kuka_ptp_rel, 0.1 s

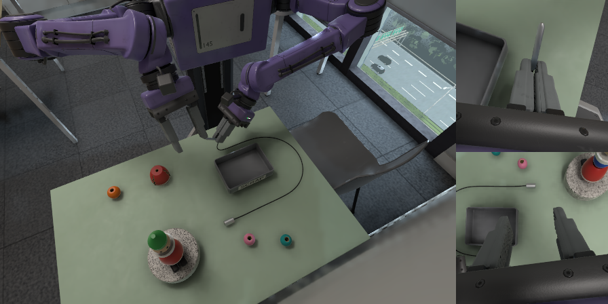R joints 128 64 75 117 66 87 13, 532 -226 243, 56 13 -82, 26 -96 2, 52. L joints 100 22 75 112 66 42 13, 428 -130 66, 20 -64 -74, -96 -27 -3, 6. Torso joints 699. Base. Camera 845 -249 672, -50 17 -85, 35 94 -2

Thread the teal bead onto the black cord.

R: PTP_REL {A1 -2.55, A2 -3.30, A3 0.06, A4 -2.94, A5 -0.70, A6 -2.13, A7 1.53}
L: PTP_REL {A1 -3.31, A2 3.26, A3 1.27, A4 2.59, A5 -7.14, A6 -1.85, A7 4.94}
L: GRIP(0.3)
